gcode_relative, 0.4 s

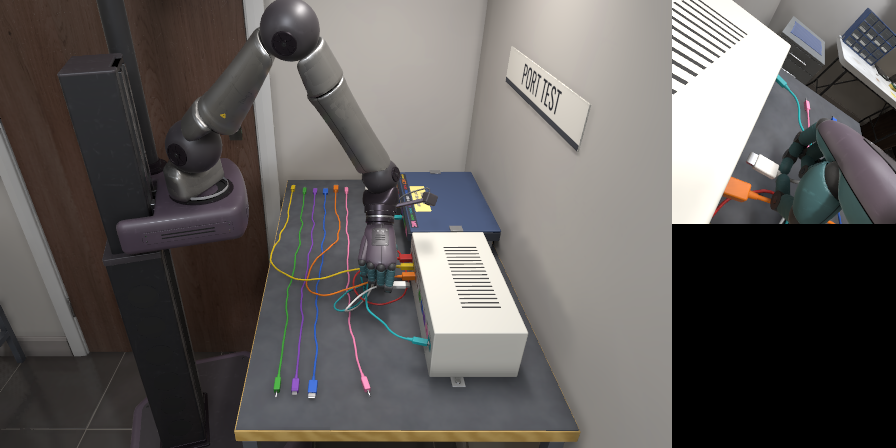R 408 -260 51, 3 -4 -100, -37 -93 2, 0, tips 18 36 106, 20 50 108, 6 45 63, -10 42 56, -22 42 51. Base. Camera 104 -1018 710, 21 82 -52, 97 -26 -1

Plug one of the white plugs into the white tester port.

G91 G1 X10.5 Y-4.4 Z-0.7 A2.7 B0.0 C2.5 S0.0
